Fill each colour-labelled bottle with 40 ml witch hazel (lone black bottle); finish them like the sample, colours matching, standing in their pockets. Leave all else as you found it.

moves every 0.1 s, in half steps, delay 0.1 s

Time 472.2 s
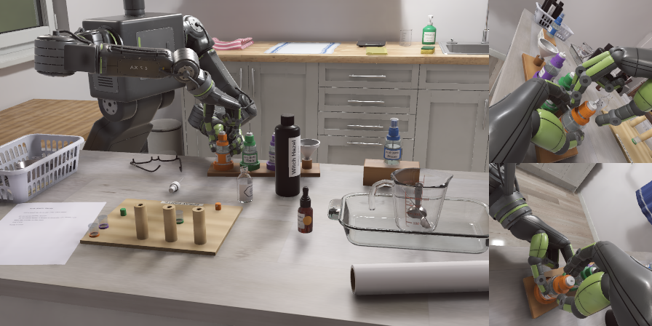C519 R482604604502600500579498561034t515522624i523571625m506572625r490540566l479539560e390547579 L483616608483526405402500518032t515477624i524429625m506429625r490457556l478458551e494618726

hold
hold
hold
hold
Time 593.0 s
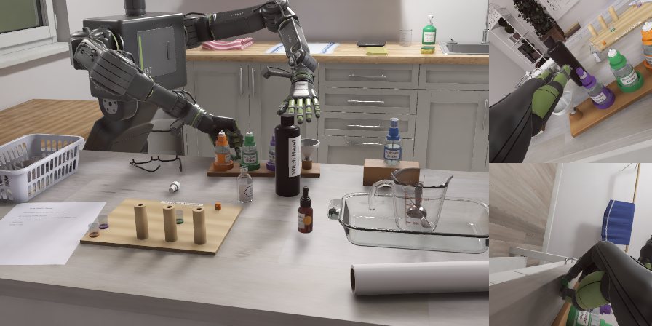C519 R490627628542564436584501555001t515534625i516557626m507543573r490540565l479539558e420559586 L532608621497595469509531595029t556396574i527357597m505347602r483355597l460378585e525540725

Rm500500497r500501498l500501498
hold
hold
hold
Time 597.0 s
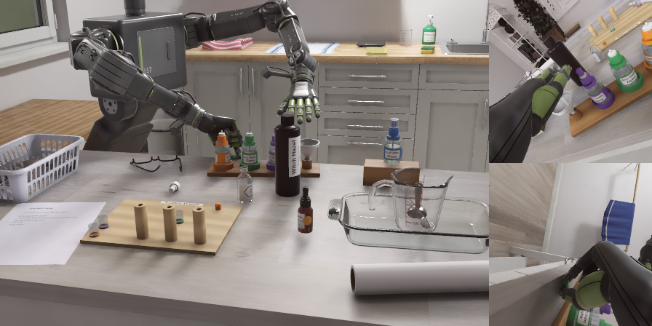C519 R490627628542564436584501555001t515535625i516557626m507543569r490541562l479540556e420559586 L532608621497595469509531595029t556396574i527357597m505347602r483355597l460378585e525540725

hold
hold
hold
hold
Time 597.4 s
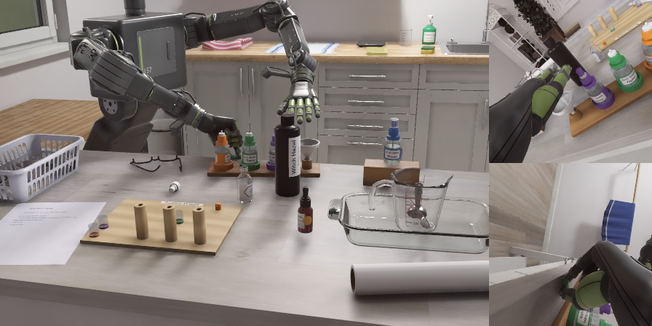C519 R490627628542564436584501555001t515535625i516557626m507543569r490541562l479540556e420559586 L532608621497595469509531595029t556396574i527357597m505347602r483355597l460378585e525540725

hold
hold
hold
hold
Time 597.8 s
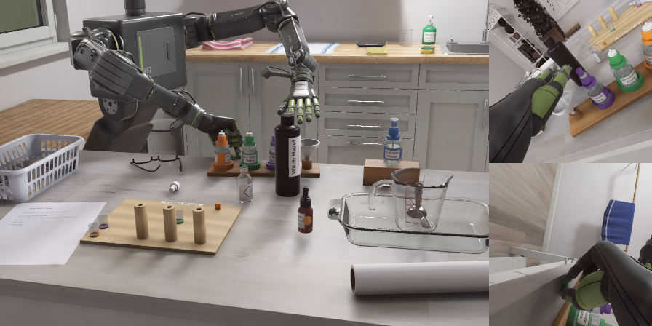C519 R490627628542564436584501555001t515535625i516557626m507543569r490541562l479540556e420559586 L532608621497595469509531595029t556396574i527357597m505347602r483355597l460378585e525540725

hold
hold
hold
hold
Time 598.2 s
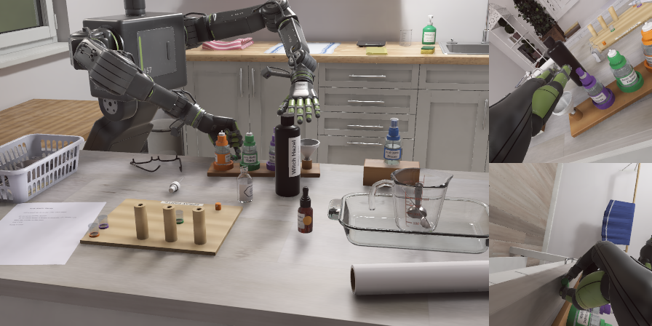C519 R490627628542564436584501555001t515535625i516557626m507543569r490541562l479540556e420559586 L532608621497595469509531595029t556396574i527357597m505347602r483355597l460378585e525540725

hold
hold
hold
hold
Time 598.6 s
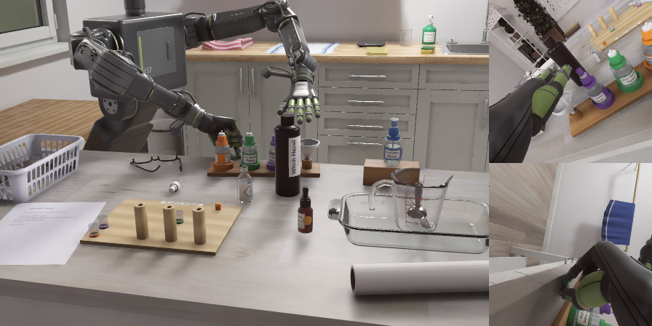C519 R490627628542564436584501555001t515535625i516557626m507543569r490541562l479540556e420559586 L532608621497595469509531595029t556396574i527357597m505347602r483355597l460378585e525540725

hold
hold
hold
hold
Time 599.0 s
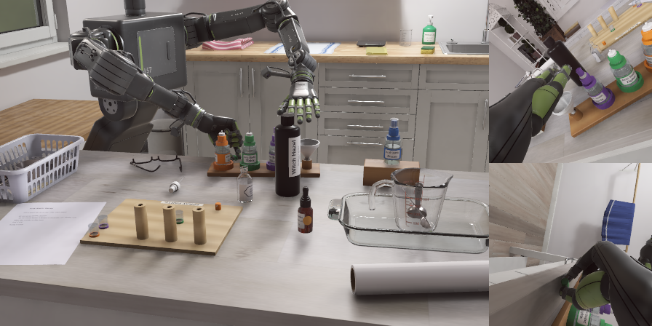C519 R490627628542564436584501555001t515535625i516557626m507543569r490541562l479540556e420559586 L532608621497595469509531595029t556396574i527357597m505347602r483355597l460378585e525540725

hold
hold
hold
hold
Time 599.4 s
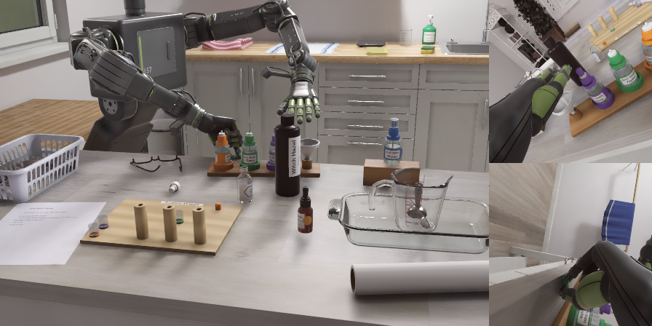C519 R490627628542564436584501555001t515535625i516557626m507543569r490541562l479540556e420559586 L532608621497595469509531595029t556396574i527357597m505347602r483355597l460378585e525540725

hold
hold
hold
hold
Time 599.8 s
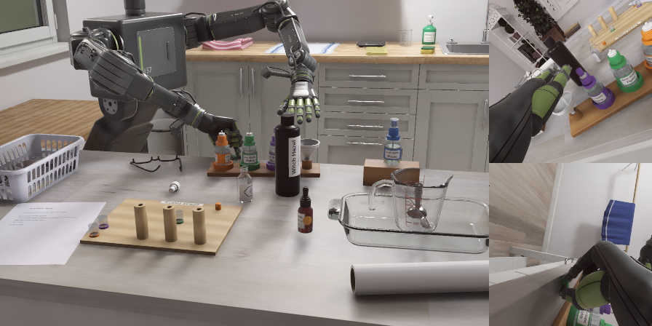C519 R490627628542564436584501555001t515535625i516557626m507543569r490541562l479540556e420559586 L532608621497595469509531595029t556396574i527357597m505347602r483355597l460378585e525540725

hold
hold
hold
hold
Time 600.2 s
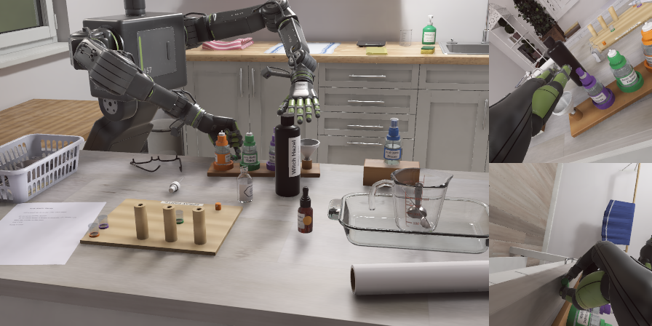C519 R490627628542564436584501555001t515535625i516557626m507543569r490541562l479540556e420559586 L532608621497595469509531595029t556396574i527357597m505347602r483355597l460378585e525540725

hold
hold
hold
hold
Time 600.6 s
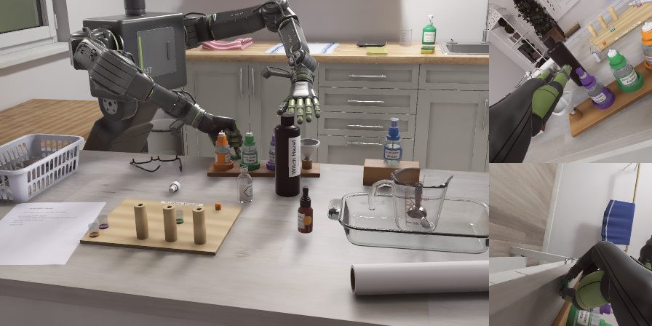C519 R490627628542564436584501555001t515535625i516557626m507543569r490541562l479540556e420559586 L532608621497595469509531595029t556396574i527357597m505347602r483355597l460378585e525540725

hold
hold
hold
hold
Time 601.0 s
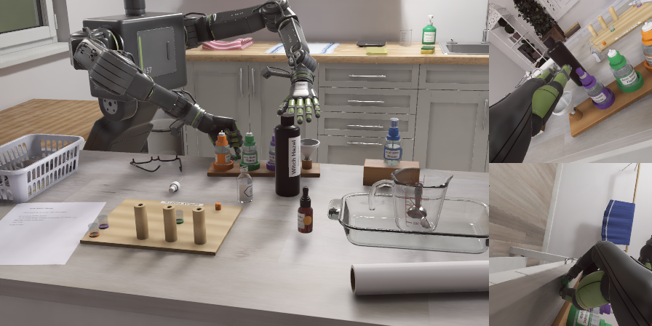C519 R490627628542564436584501555001t515535625i516557626m507543569r490541562l479540556e420559586 L532608621497595469509531595029t556396574i527357597m505347602r483355597l460378585e525540725

hold
hold
hold
hold
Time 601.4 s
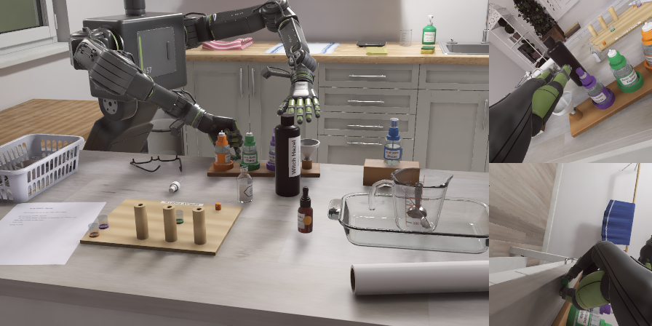C519 R490627628542564436584501555001t515535625i516557626m507543569r490541562l479540556e420559586 L532608621497595469509531595029t556396574i527357597m505347602r483355597l460378585e525540725

hold
hold
hold
hold
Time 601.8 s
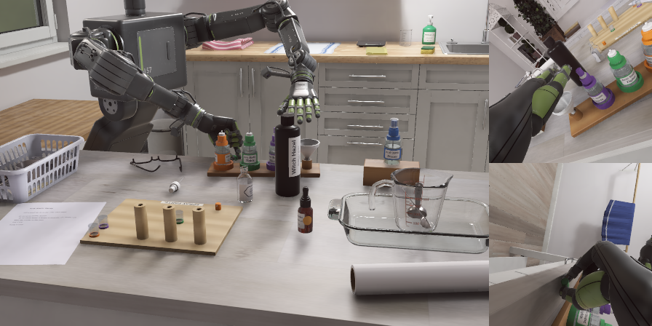C519 R490627628542564436584501555001t515535625i516557626m507543569r490541562l479540556e420559586 L532608621497595469509531595029t556396574i527357597m505347602r483355597l460378585e525540725

hold
hold
hold
hold
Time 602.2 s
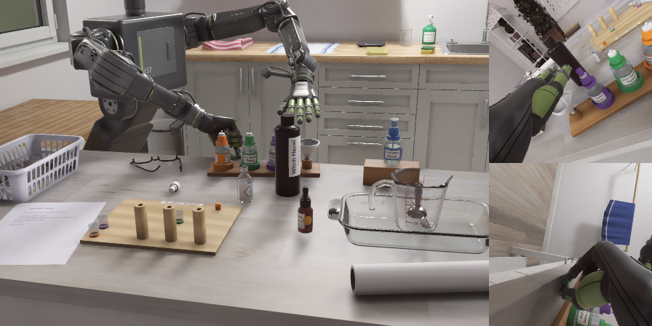C519 R490627628542564436584501555001t515535625i516557626m507543569r490541562l479540556e420559586 L532608621497595469509531595029t556396574i527357597m505347602r483355597l460378585e525540725

hold
hold
hold
hold
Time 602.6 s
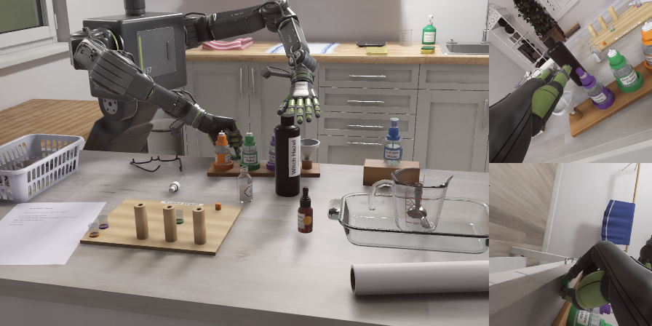C519 R490627628542564436584501555001t515535625i516557626m507543569r490541562l479540556e420559586 L532608621497595469509531595029t556396574i527357597m505347602r483355597l460378585e525540725

R500496502
R500486502
R496472500
R487456496
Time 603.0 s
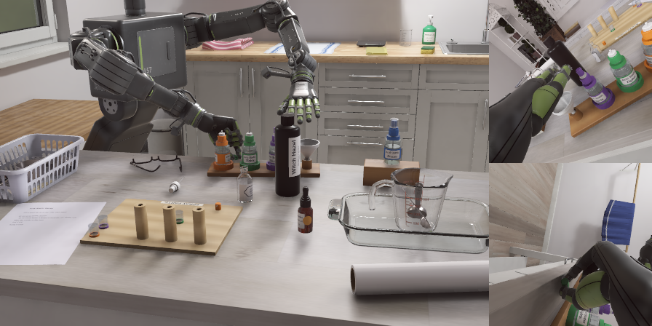C519 R490626629542564436584501555001t515535625i516557626m507543569r490541562l479540556e420558586 L532608621497595469509531595029t556396574i527357597m505347602r483355597l460378585e525540725

R477448491502500500500
R472458487510502503500
R472476485521506507500
R470486484529508510500e435472482
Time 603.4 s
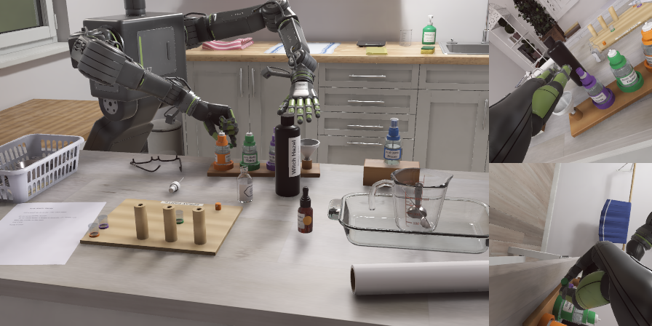C519 R486617627541567438584499555001t515535625i516557626m507543569r490541562l479540556e413552583 L532608621497595469509531595029t556396574i527357597m505347602r483355597l460378585e525540725

R467488480536510512500e426474485
R461490479538510512500e414478486
R457492477538510512500e408486491
R456496473536510512500e407494495
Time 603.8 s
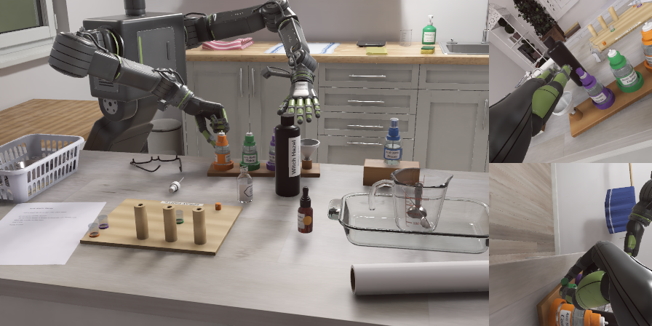C519 R478615623532583455588493548001t515535625i516557626m507543569r490541562l479540556e396547579 L532608621497595469509531595029t556396574i527357597m505347602r483355597l460378585e525540725

R460496471536510512500e407504499
R466496468536510514500e422508505
R472496465536510514500e434504508
R480498464538510513500e449510508
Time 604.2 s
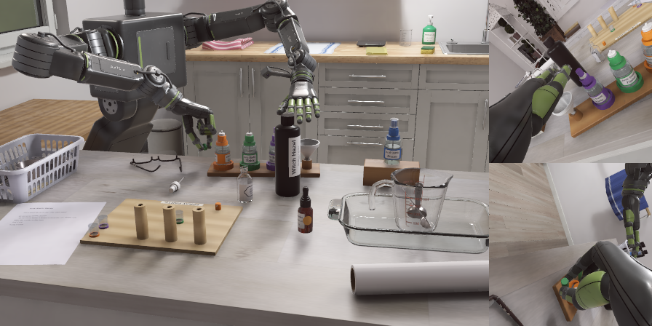C519 R469615617521595478592489538001t515535625i516557626m507543569r490541562l479540556e377547579 L532608621497595469509531595029t556396574i527357597m505347602r483355597l460378585e525540725

R485498462538510512500e459508507
R491498459538510512500e476504505
R497498458536510514500e492502501
R505500457536510514500e506508497
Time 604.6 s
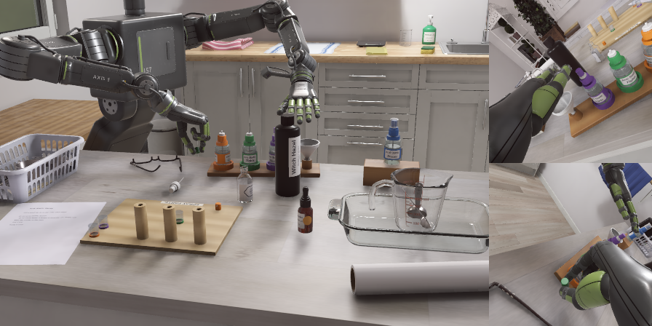C519 R465615609512599505595487528001t515535625i516557626m507543569r490541562l479540556e367549581 L532608621497595469509531595029t556396574i527357597m505347602r483355597l460378585e525540725

R511500454538510513500
R516498452538510513500
R520500453538510512500
R521502455538510512500
